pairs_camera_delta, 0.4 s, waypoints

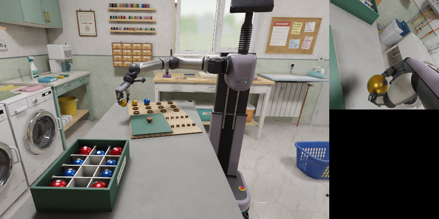R -236 -43 1035, 0 94 33, -71 23 -66, 24, tips 12 14 105, 12 64 106, 5 37 57, -8 35 51. Base. Camera 1315, 2 -94 -34

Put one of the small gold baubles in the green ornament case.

position x=+0 y=+0 z=+0 grip=-15 thumb thumb_x=+0 thumb_y=+4 thumb_z=+0 index index_x=+0 index_y=-5 index_z=+0 middle middle_x=+0 middle_y=+0 middle_z=+0 ring ring_x=+0 ring_y=+0 ring_z=+0 | base forward=+125 left=+18 turn_left=+0.0
